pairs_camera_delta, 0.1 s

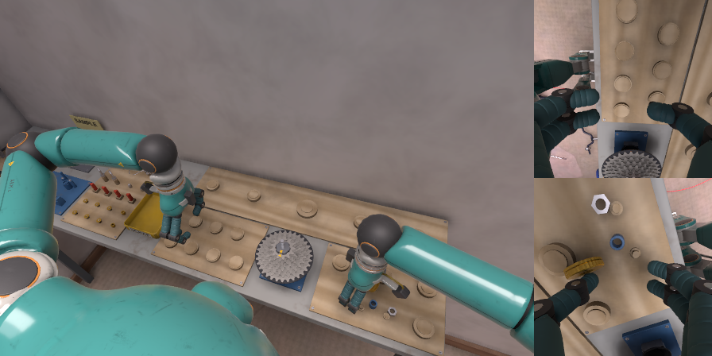R 208 251 702, 9 66 75, -68 59 -44, 52, tips 0 -35 145, 12 34 146, -12 34 146. L -181 112 746, 8 67 74, 37 -71 60, 45, tips 0 32 130, 12 -30 131, -12 -31 131. Base. Camera 749, -10 -66 -74

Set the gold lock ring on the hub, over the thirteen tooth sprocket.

R: position x=+4 y=+0 z=-4 rotation rx=-0.1 ry=+0.0 rz=+0.0 grip=+1 thumb thumb_x=+0 thumb_y=+0 thumb_z=+0 index index_x=+0 index_y=+0 index_z=+0 middle middle_x=+0 middle_y=+0 middle_z=+1 | L: position x=+0 y=+0 z=+0 grip=+1 thumb thumb_x=+0 thumb_y=+1 thumb_z=+0 index index_x=+0 index_y=-1 index_z=+0 middle middle_x=+0 middle_y=+0 middle_z=+0 | base forward=+0 left=+0 turn_left=+0.0
